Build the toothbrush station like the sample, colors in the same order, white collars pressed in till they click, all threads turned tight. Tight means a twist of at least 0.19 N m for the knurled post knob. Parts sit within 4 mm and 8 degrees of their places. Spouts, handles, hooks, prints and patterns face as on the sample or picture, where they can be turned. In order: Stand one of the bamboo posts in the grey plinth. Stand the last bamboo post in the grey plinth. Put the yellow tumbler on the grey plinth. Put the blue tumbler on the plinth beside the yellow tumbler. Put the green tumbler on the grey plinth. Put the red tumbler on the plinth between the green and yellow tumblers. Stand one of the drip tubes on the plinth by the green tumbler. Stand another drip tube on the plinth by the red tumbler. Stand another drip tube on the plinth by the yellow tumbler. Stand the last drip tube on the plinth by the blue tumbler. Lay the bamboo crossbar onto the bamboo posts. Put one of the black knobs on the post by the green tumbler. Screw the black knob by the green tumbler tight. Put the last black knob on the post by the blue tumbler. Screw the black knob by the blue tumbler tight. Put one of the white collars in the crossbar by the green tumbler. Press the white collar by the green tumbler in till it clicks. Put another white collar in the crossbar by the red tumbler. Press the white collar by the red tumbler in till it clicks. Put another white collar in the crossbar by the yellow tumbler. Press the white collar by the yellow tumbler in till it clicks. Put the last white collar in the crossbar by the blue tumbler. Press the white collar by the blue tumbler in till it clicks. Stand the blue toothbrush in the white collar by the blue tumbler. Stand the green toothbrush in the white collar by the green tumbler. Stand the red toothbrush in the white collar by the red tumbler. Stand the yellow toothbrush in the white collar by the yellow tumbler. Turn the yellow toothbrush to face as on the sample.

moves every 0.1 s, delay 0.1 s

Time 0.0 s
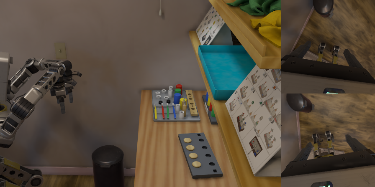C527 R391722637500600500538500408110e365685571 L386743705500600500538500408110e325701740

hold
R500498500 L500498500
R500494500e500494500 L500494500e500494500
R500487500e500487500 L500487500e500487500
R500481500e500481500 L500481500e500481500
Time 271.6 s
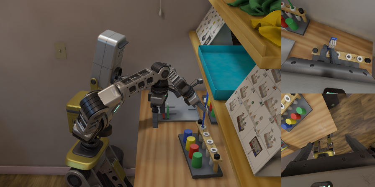C527 R518681538500600500471500404110e458645503 L585721626567574507509501400011e535693692

hold
hold
L500507500
L500516500
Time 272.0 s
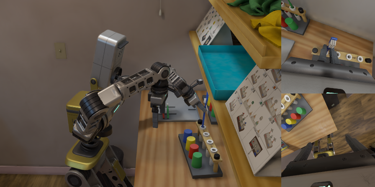C527 R518681538500600500471500404110e458645503 L585722625567574507509501400011e535693692

L499527500
L499535500
L500538500
L500536501
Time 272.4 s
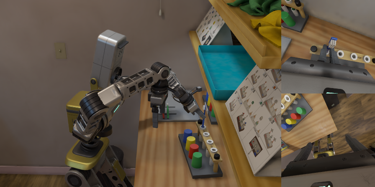C527 R518681538500600500471500404110e458645503 L585736625567574507509501400011e535699692

L499528501
L499520500
L500510500
L500504500
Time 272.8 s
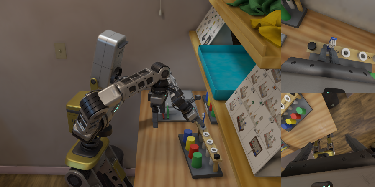C527 R518681538500600500471500404110e458645503 L585745626567574507509501400011e534703693

hold
L500500500
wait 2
L500500500500501500515
hold
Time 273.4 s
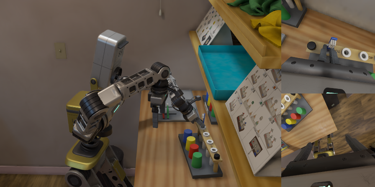C527 R518681538500600500471500404110e458645503 L585745626567574506508501400026e534703693

L500500500
hold
L499497500500499500500
L497492500
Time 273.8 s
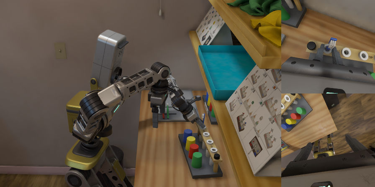C527 R518681538500600500471500404110e458645503 L585745626567574506508501400026e534702693

L494489499500498502500
L491489499500497504500
L486491500499495506500
L480494502498492508500
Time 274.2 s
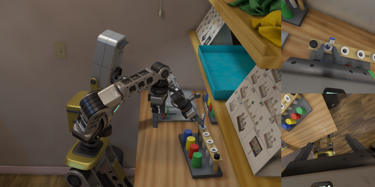C527 R518681538500600500471500404110e458645503 L581740626562578509513501401026e535700692

L476497508497490510500
L475501518497489512500
L476504526496487513500
L477506530495486514500
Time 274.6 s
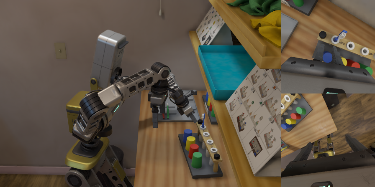C527 R518681538500600500471500404110e458645503 L570740634544589515531500405026e533700696

L479506532494486514500
L481506533494487514500
L483506532493487513500
L484507532492486513500
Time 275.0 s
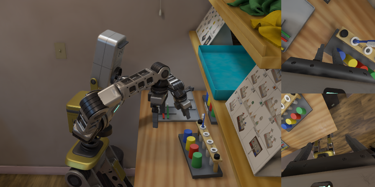C527 R518681538500600500471500404110e458645503 L563743647525596514547500412026e524700706

L484507532492486512500
L484507532492487512500
L485506532491487511500
L485506531490486511500
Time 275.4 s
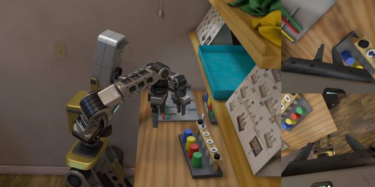C527 R518681538500600500471500404110e458645503 L557746661505600505563500423026e512701716

L486506531489486511500
L487506531489487510500
L487506532489487509500
L488506531488487509500
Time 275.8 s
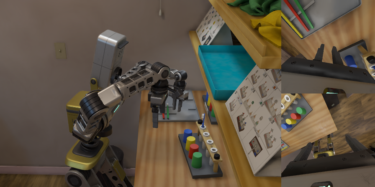C527 R518681538500600500471500404110e458645503 L552748674490599488578500437026e499700723

L489506531488487508500
L490506531488486507500
L491507531487486507500
L492507531487487506500
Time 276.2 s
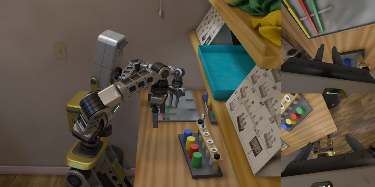C527 R518681538500600500471500404110e458645503 L548751688483593468589500454026e488699727

L493507532487487505500
L493506532486487505500
L494507532486486504500e490502502
L494507531486486503500e494504502
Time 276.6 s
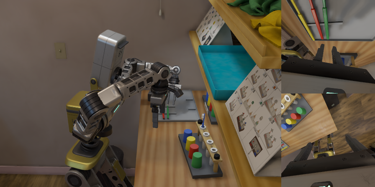C527 R518681538500600500471500404110e458645503 L545754701485583446596500473026e482698728

L494509530486487503500
L495512529487488502500
L497517524490490501500
L498519516493493500500
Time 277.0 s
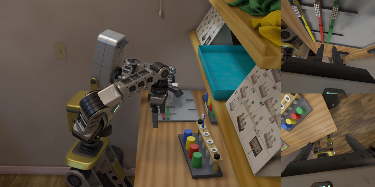C527 R518681538500600500471500404110e458644503 L544759714493571430600500490026e483699728

L499517509
L500510503499499500500
L500504500
hold
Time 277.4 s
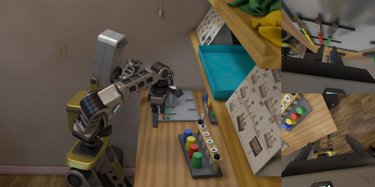C527 R518681538500600500471500404110e458644503 L544763716495568427600500493026e485700727

L500501500
hold
hold
L500507499499500501500
L500514499
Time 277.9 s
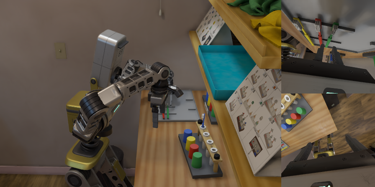C527 R518681538500600500471500404110e458644503 L544765716495568427600500493026e486700727

L500519499
L500518500
L500512500
L500506501500499500482
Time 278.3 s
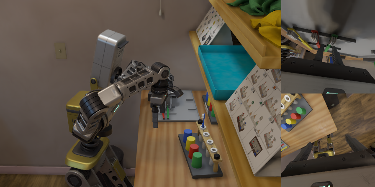C527 R518681538500600500471500404110e458644503 L544772716494568426600501493026e490701726

hold
L500501500
hold
L500501500500501500496
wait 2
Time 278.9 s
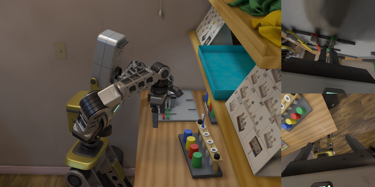C527 R518681538500600500471500404110e458644503 L544772716495567426600501493011e490702726

L500497499501500500500
L501492496502501500500
L503484489503503500500
L505478481506505500500
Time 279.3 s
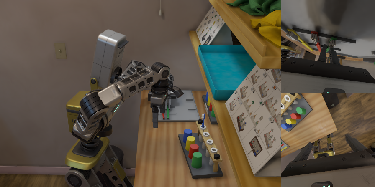C527 R518681538500600500471500404110e458644503 L544770715494569428600501492011e488701727

L507476471509508499500
L510477462512511498500
L512478457513513498500
L513479455514513497500
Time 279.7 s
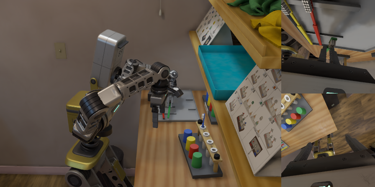C527 R518681538500600500471500404110e458644503 L547759699486581443597501477011e485699727

L513480455514514496500
L513481455514514496500
L514482455513513495500
L514482455513513494500
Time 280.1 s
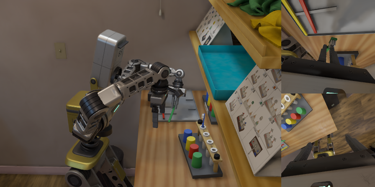C527 R518681538500600500471500404110e458644503 L552752682482590461592501460011e494700725

L514482455513513494500
Re500500500 L515482455512513493500e542498482
L515482455512514492500
L515482454512514491500
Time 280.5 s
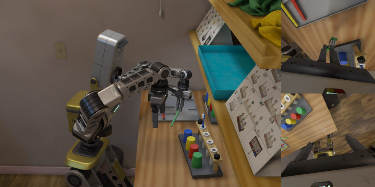C527 R518681538500600500471500404110e458644503 L557744662487597482582500443011e512699716

L514482454511513491500
L515481454511513491500
L515481454511514490500
L515481453510514489500
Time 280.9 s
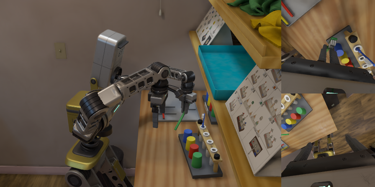C527 R518681538500600500471500404110e458644503 L563736642499600500569501428011e529696700

L514480453509513489500e529481457
L514480453509513488500e523472456
L515480452508514488500e517466455
L516480452507514487500e513469454
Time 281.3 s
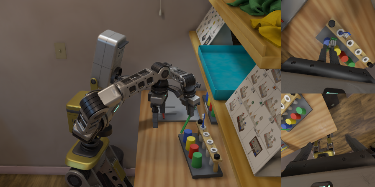C527 R518681538500600500471500404110e458644503 L568727622518598512553500415011e539685681

L518480452507513487500e510476454
L520481453506513486500
L522482453505514486500
L524483454505514486500
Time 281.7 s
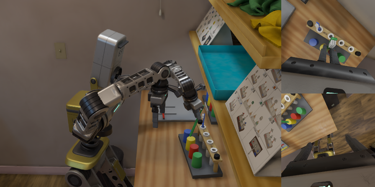C527 R518681538500600500471500404110e458644503 L575719601539591515536500407011e541677661

L526484455505513486500
L526488456504513486500
L524496461502512487500
L520503468501510489500
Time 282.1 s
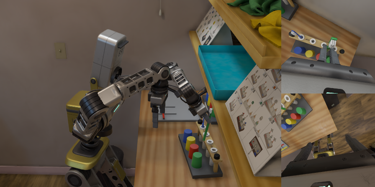C527 R518681538500600500471500404110e458644503 L585713581559580511517501401011e540675645

L513510480500507493500
L506512491
L502509498500501499500
hold
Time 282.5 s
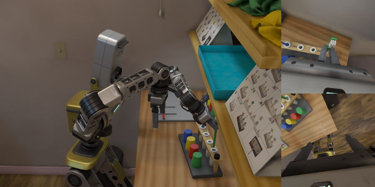C527 R518681538500600500471500404110e458644503 L589717574567574506509500400011e541677642

L500501500
hold
hold
L500504499501500500500
L500508498502500500500
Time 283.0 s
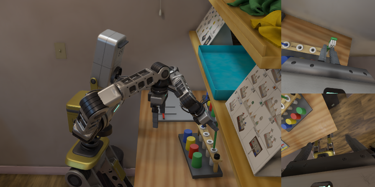C527 R518681538500600500471500404110e458644503 L589718574567574506509500400011e541677642

L501510498
L501509500
L500505500
hold
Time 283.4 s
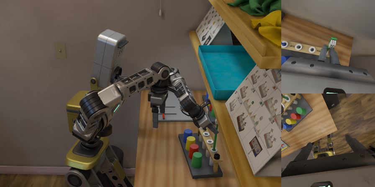C527 R518681538500600500471500404110e458644503 L589721573567574507509502400011e541679641

L500500500
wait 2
L500507500
L500516500
L500527500
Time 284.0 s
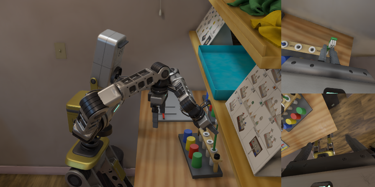C527 R518681538500600500471500404110e458644503 L589723573567574507509502400011e541680640

L499535501
L499538501
L500536501
L500529500
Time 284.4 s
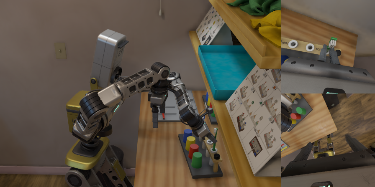C527 R518681538500600500471500404110e458644503 L589738574567574507509502400011e543687640

L499520499
L499510499
L500504500
hold
